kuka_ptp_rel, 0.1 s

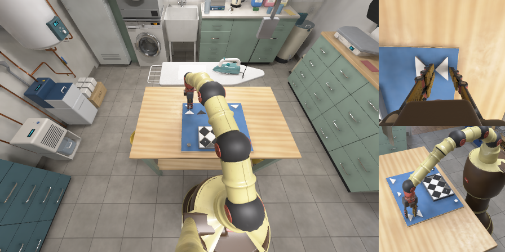R joints -14 56 19 50 0 55 -80, 789 188 924, 0 0 -100, 100 7 0, 44. Torso joints 333. Base. Camera 51 194 1808, 51 0 -86, 0 -100 0

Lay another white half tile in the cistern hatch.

PTP_REL {A1 -0.02, A2 0.05, A3 0.08, A4 0.01, A5 -0.10, A6 -0.25, A7 0.09}
